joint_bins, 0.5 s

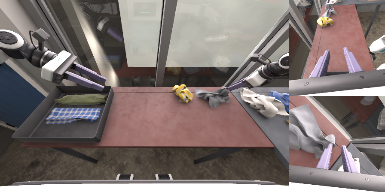R joints 96 73 -102 78 88 -58 -29, 572 -538 881, 44 -4 -90, 51 -81 29, 30. L joints 95 69 -91 100 137 -66 -61, 458 181 1006, 4 -78 -62, -99 -9 5, 44. Torso joints 313. Base. Head 0 49. Camera 148 0 1279, 66 0 -75, 0 -100 0

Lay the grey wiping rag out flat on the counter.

116 138 133 130 140 154 63 59 108 129 136 120 155 127 85 89 128 128 128 128 128 128
